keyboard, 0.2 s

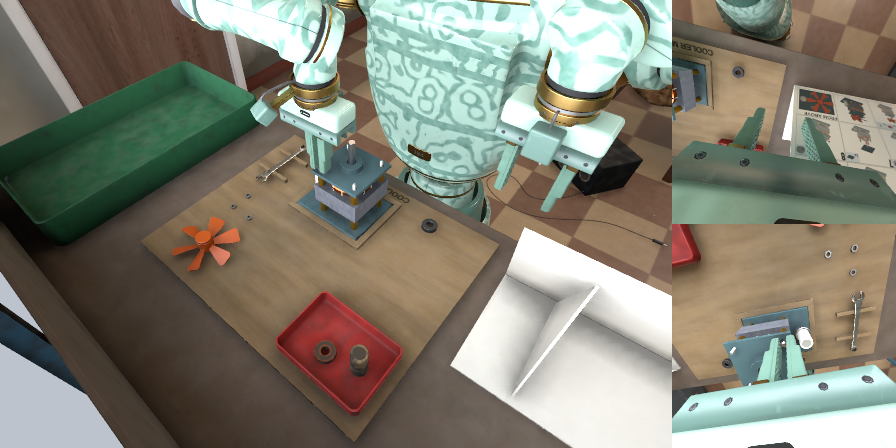R -39 423 493, 0 100 0, -78 0 62, 9. L 234 363 360, 0 100 0, 76 0 -65, 52. Base. Camera 1375, -2 76 65, 100 3 0

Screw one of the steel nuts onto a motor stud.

R> e25 x9
